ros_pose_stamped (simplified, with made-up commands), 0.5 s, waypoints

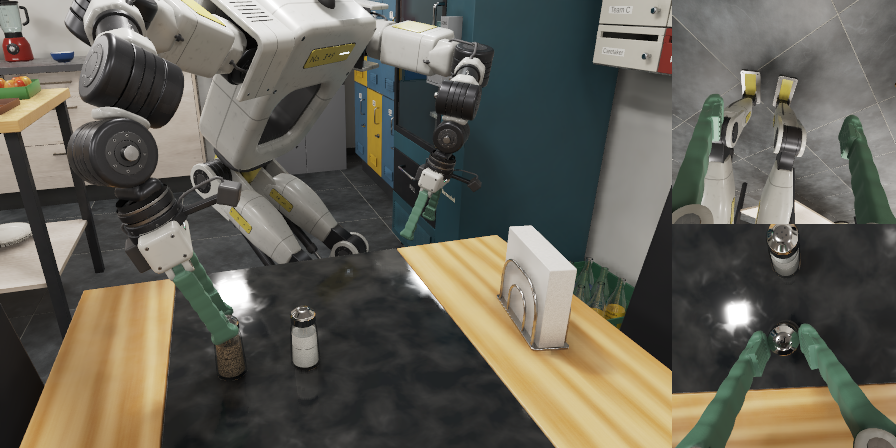R 487 -783 844, 23 27 -94, 76 -65 0, 33. L 458 -52 693, -29 0 -96, 0 -100 1, 124. Camera 921 -1183 1222, -49 78 -40, 85 52 -3
right_pose: {position: {x: 0.4870, y: -0.7833, z: 0.8444}, orientation: {x: -0.893, y: -0.414, z: -0.161, w: 0.074}}
right_gripper: {position: 0.0327}
left_pose: {position: {x: 0.4577, y: -0.0524, z: 0.6935}, orientation: {x: 0.989, y: -0.002, z: -0.145, w: 0.003}}
left_gripper: {position: 0.1240}

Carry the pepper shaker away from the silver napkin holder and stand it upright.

right_pose: {position: {x: 0.4865, y: -0.7829, z: 0.8436}, orientation: {x: -0.893, y: -0.413, z: -0.162, w: 0.075}}
right_gripper: {position: 0.0617}
left_pose: {position: {x: 0.4577, y: -0.0525, z: 0.6934}, orientation: {x: 0.989, y: -0.002, z: -0.145, w: 0.002}}
